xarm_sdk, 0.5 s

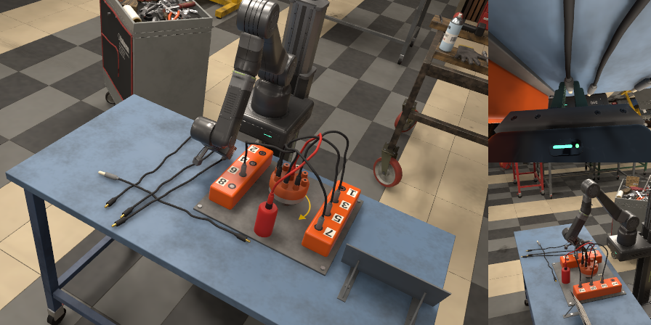R 376 -10 19, -64 8 -77, -12 -99 0, 15. Base. Camera 1569 529 1028, -73 -29 -62, -46 88 14
arm.set_servo_cartesian([375.5, -9.5, 19.1, -179.8, 39.8, -6.9])
arm.set_gripper_position(118)
base.move(0.0, 0.0, 0.0)

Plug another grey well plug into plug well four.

arm.set_servo_cartesian([376.1, -12.4, 58.6, -179.9, 40.0, -7.0])
arm.set_gripper_position(1)
base.move(0.0, -0.1, 0.0)
